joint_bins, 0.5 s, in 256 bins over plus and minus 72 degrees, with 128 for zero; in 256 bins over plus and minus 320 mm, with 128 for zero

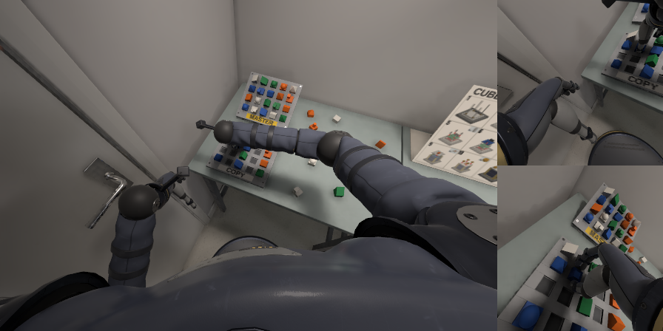R joints 53 13 -80 81 17 -90 99, 569 -43 32, 1 0 -100, 86 -51 1, 31, tips 15 24 124, 24 69 125, 6 69 125, -10 42 56, -22 41 51. L joints -14 13 -14 140 1 -92 49, 355 154 92, -5 -32 -94, -91 -37 17, 96, tips 15 12 123, 21 -106 124, 4 -106 125, -13 -107 122, -28 -104 102. Torso joints 740. Base. Camera 114 -11 653, 47 -8 -88, -17 -99 0

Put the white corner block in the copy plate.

131 139 131 151 132 120 122 101 128 127 128 128 130 128 128 130 128 128 127 131 128 127 130 128 128 128 128 128 128 128 255 128 128 128 128 128 128 128 128 128 128 128 128 128 128 128 128 128 128 128
